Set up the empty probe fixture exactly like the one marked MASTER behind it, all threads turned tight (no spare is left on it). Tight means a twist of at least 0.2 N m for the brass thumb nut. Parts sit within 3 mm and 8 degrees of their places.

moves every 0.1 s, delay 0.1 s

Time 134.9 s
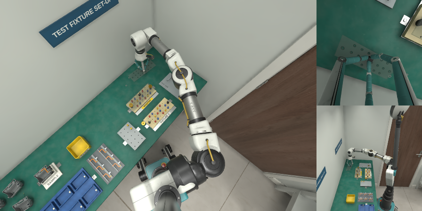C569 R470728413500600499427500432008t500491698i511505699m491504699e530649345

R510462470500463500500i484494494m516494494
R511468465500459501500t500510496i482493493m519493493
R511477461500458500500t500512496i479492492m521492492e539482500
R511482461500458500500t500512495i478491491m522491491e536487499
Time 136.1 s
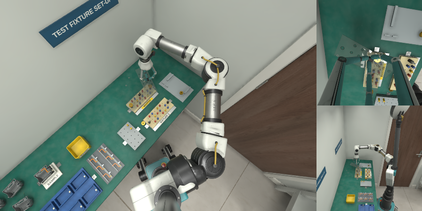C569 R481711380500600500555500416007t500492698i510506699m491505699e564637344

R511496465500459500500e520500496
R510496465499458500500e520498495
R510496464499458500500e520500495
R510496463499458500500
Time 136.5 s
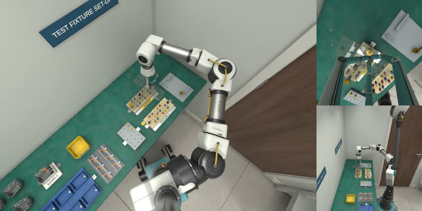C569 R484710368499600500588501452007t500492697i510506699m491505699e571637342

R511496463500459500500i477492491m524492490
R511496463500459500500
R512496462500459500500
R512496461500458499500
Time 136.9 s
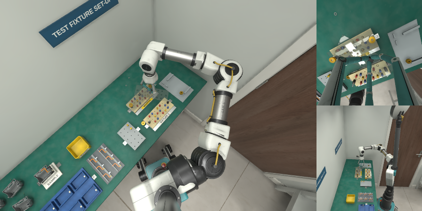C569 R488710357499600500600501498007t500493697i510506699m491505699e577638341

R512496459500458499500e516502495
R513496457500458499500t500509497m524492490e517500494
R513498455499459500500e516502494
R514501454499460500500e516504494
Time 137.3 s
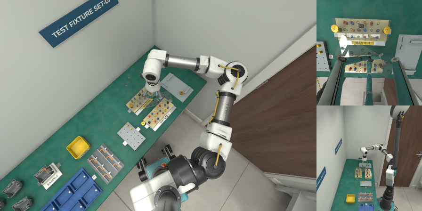C569 R493708343500600501589500546007t500493697i510506699m491505699e582637339

R511511461499468500500
R508520472500478500500
R504518484
R502510493499496500500
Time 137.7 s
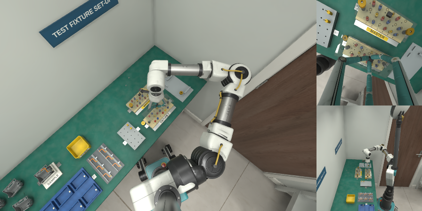C569 R496713332499600500567500574007t500493697i510506699m491505699e585641339

R500502497t500508497i477492490m524493490
hold
hold
hold
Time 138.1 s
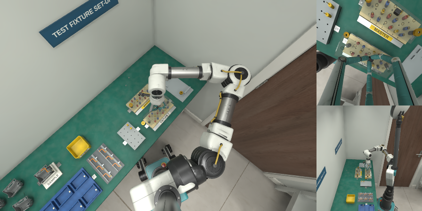C569 R497715331499600499566501575007t500492697i510506699m491506699e585641339

hold
hold
R499499500
Rt500507498i476493490
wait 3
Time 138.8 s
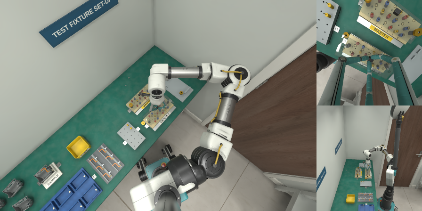C569 R496715331499600499566501575007t500492698i510507699m491505699e585641339

R498500498501499497500
R497503497502498495500t500507498m525494490
R496505497503498493500
R496506497503498492500
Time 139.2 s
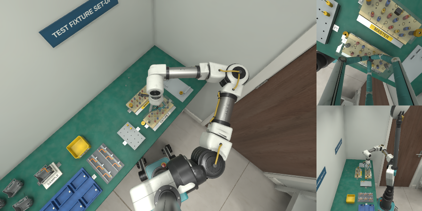C569 R496717331505600501565496576007t500492698i510507699m491506699e581641340

R497506497
R498507498t500506498
R499508498
R500509498
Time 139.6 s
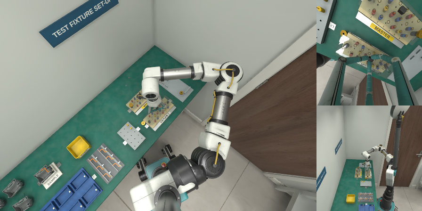C569 R496719331509600503564492577007t500492698i510507699m491506699e577641342

R500510499
R500510499
R500507499
hold
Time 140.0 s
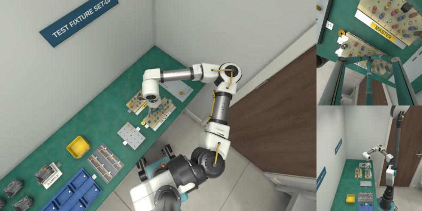C569 R496723331509600503564493577007t500492698i510507699m491506699e577643342

hold
hold
Rt500503499i488497496m513497496
Rt500499500i500500501m500500501
Ri501500500m499500500
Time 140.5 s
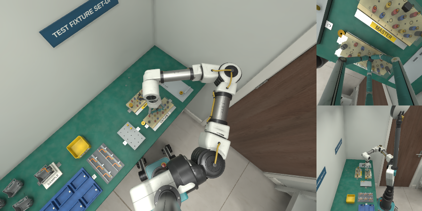C569 R496723331508600503564493577010t500491698i512507700m490506700e577643342

Rt500498500i501501500m499501500
Rt500498500i501501499m499501499
Rt500497500i502502500m498502500
Rt500494501i504503500m496503500
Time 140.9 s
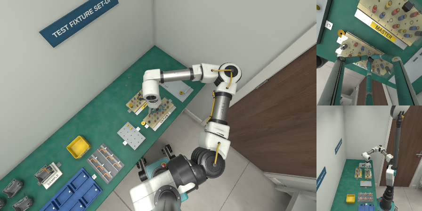C569 R496723330509600503564493577014t500489698i513508699m488507699e577643342

Ri503502500
Rt500495501i502500500
Rt500496501i500499500m499500500
R499495499t500496501
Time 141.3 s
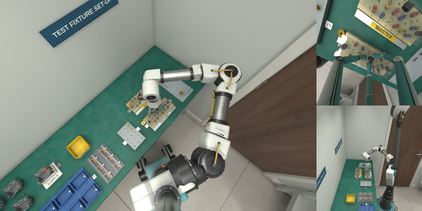C569 R496723331509600503564493577022t500484699i516509699m485509700e577643342

R499487499t500497501
R499479499e502489497
R499475498t500501500
R499479498
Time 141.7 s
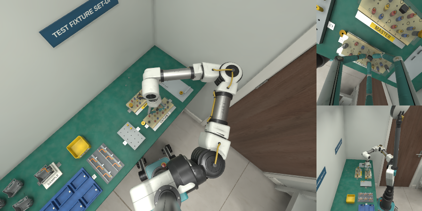C569 R496718331508600503564492577024t500481700i516509699m485509700e577640342

R500487498
hold
hold
R499499499
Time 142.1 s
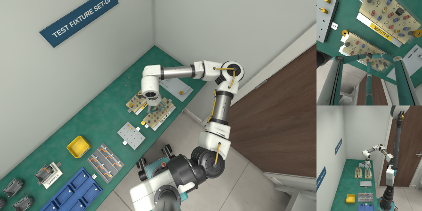C569 R496715331509600503564493577023t500482700i516509699m485509700e577639342

R499499499
B501500500
B508502500
B519507500
B525510500
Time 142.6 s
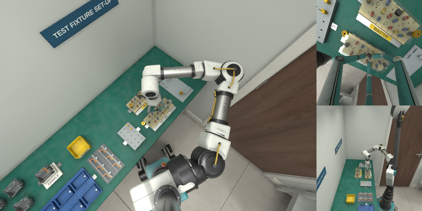C569 R495715331508600503564493577023t500482700i516509699m485509700e575639342

B520508500
hold
hold
hold
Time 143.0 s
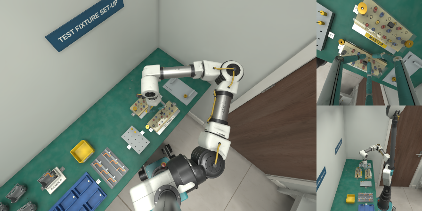C569 R496715331509600503564492577023t500482700i516509699m485509700e578639342

hold
hold
hold
hold
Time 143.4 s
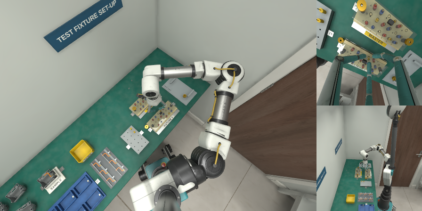C569 R496715331508600503564493577023t500482700i516509699m485509700e577639342

hold
hold
hold
Rt500497501i502501502m497502501
Rt500480504i517510505m482510504
